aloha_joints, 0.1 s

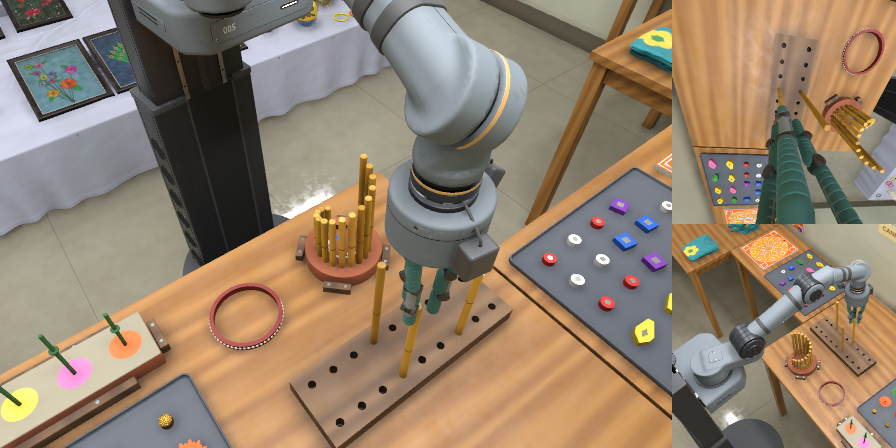R joints 22 -13 63 48 -23 81 13, 702 -138 231, 0 0 -100, -71 -70 0, 24. Torso joints 863. Base. Camera 879 -428 752, -49 44 -75, 67 74 -1
[0.379, -0.220, 1.105, 0.836, -0.406, 1.422, 0.226, 0.19, 0.863, 0.000, 0.000, 0.000]

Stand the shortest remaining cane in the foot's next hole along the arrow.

[0.385, -0.229, 1.098, 0.854, -0.398, 1.394, 0.240, 0.19, 0.863, 0.000, 0.000, 0.000]
